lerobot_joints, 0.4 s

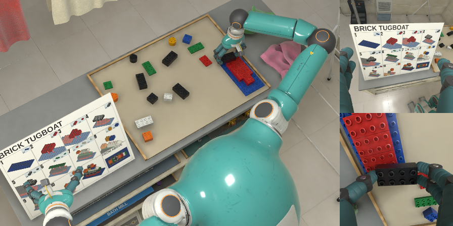R joints 86 109 -67 113 104 -78 -44, 419 -437 73, 1 1 -100, 34 94 1, 57, tips 0 -37 145, 12 38 146, -12 38 147. L joints 134 147 -66 118 -47 77 -96, 327 426 380, 73 -37 -58, -38 -92 11, 126, tips 0 75 145, 12 -74 147, -12 -74 147. Torso joints 396. Base. Camera -225 591 1720, 32 -36 -87, -68 -73 5
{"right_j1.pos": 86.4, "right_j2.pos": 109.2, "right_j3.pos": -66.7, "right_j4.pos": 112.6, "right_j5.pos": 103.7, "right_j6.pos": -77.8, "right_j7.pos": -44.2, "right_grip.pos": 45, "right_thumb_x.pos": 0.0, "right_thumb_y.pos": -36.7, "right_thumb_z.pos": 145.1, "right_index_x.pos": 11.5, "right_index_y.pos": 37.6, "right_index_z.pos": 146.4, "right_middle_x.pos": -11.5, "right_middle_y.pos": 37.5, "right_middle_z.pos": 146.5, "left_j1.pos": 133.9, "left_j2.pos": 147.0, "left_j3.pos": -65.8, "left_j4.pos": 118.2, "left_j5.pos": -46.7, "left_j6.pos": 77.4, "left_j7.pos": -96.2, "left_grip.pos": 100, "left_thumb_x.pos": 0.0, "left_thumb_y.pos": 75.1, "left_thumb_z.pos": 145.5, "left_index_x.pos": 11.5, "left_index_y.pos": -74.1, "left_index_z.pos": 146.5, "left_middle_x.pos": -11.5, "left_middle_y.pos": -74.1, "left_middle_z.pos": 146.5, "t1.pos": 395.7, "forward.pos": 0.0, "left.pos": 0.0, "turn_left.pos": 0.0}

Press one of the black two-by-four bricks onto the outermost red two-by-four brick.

{"right_j1.pos": 84.6, "right_j2.pos": 112.0, "right_j3.pos": -67.7, "right_j4.pos": 111.1, "right_j5.pos": 104.6, "right_j6.pos": -76.1, "right_j7.pos": -59.2, "right_grip.pos": 33, "right_thumb_x.pos": 0.0, "right_thumb_y.pos": -6.3, "right_thumb_z.pos": 136.3, "right_index_x.pos": 11.5, "right_index_y.pos": 12.6, "right_index_z.pos": 141.4, "right_middle_x.pos": -11.5, "right_middle_y.pos": 12.6, "right_middle_z.pos": 141.5, "left_j1.pos": 133.9, "left_j2.pos": 147.0, "left_j3.pos": -65.8, "left_j4.pos": 118.2, "left_j5.pos": -46.7, "left_j6.pos": 77.4, "left_j7.pos": -96.2, "left_grip.pos": 100, "left_thumb_x.pos": 0.0, "left_thumb_y.pos": 75.1, "left_thumb_z.pos": 145.4, "left_index_x.pos": 11.5, "left_index_y.pos": -74.1, "left_index_z.pos": 146.5, "left_middle_x.pos": -11.5, "left_middle_y.pos": -74.1, "left_middle_z.pos": 146.5, "t1.pos": 395.7, "forward.pos": 0.1, "left.pos": -0.1, "turn_left.pos": 0.0}
